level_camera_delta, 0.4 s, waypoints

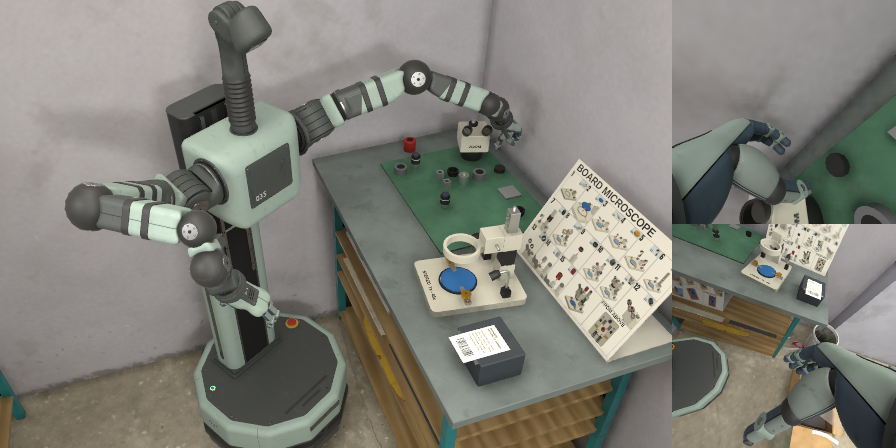R -214 955 885, -32 88 36, 93 35 -3, 81, tips 13 -10 103, 18 89 104, 3 90 105, -11 90 102. L 486 1094 1678, -15 96 22, -85 -1 -53, 47, tips 13 -10 104, 20 -69 105, 5 -69 105, -8 -34 56. Base. Camera 1209, -2 64 77, 100 4 0

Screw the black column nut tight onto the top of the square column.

R500500500500500500500t500500500i500500500m500500500r500500500 L497591503500499499500t500500500i500500500m500500500r501500500 B500500500
